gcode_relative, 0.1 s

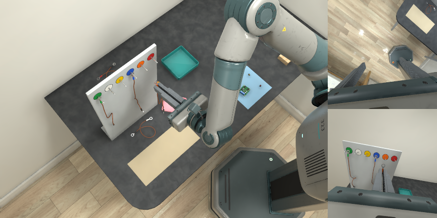R 622 -174 429, 69 -66 -30, -69 -73 3, 5. L 341 396 501, 0 0 -100, 0 -100 0, 128. Base. Camera 587 261 1294, 2 -39 -92, -100 -7 1

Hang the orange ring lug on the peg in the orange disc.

T1 G91 G1 X1.0 Y-1.7 Z-0.3 A0.0 B0.0 C0.0 S0.0
